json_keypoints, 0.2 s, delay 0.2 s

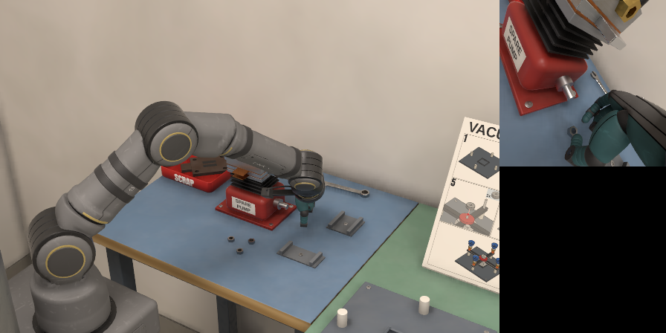R 555 -182 834, 0 0 -100, 91 41 0, 12, tips 14 22 90, 14 56 91, 5 36 62. Camera -676 -940 1847, 69 50 -52, 57 -82 -4
{"arm": {"points": [555.7, -181.9, 953.9, 541.0, -188.4, 833.9, 569.9, -175.2, 833.9], "thumb": [14.1, 22.0, 90.4], "index": [14.3, 56.4, 91.5], "middle": [4.9, 36.2, 62.1]}}

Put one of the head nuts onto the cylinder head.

{"arm": {"points": [555.8, -181.4, 941.9, 540.8, -188.2, 821.9, 569.8, -174.9, 821.8], "thumb": [14.0, 21.7, 90.5], "index": [13.9, 56.3, 91.3], "middle": [4.9, 36.3, 62.3]}}
